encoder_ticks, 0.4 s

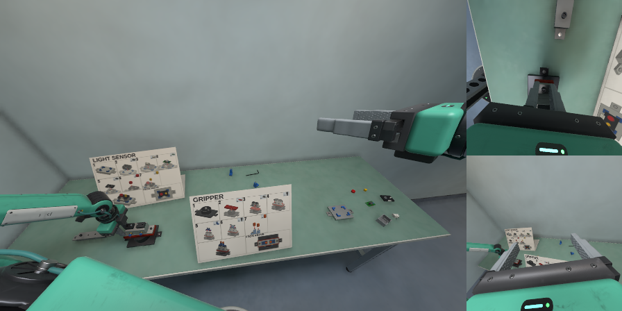R joints 70 38 -21 142 -107 86 45, 436 -102 1507, 64 70 -32, 71 -69 -11, 110. L joints 22 96 -69 110 -104 44 128, 317 578 937, 1 0 -100, 96 28 1, 21. Torso joints 834. Base. Head 15 40. Camera 136 25 1636, 74 20 -64, 26 -96 0
2841,2477,1812,3660,825,3024,2565,110,2300,3135,1257,3297,863,2545,3502,21,834,0,0,2048,2222,2498

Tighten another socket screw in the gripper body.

2841,2476,1812,3660,825,3024,2565,110,2299,3140,1253,3302,863,2537,3866,13,834,0,0,2048,2222,2498
